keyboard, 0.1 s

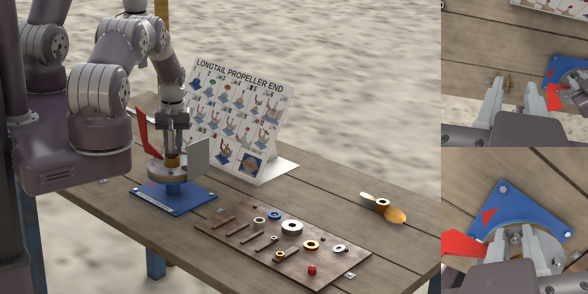R -134 840 1795, 0 100 0, 100 0 2, 22. L -243 638 1974, 0 100 0, 71 0 -71, 30. Base. Camera 945, 0 42 91, 100 0 0

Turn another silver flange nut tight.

R> s1 q1
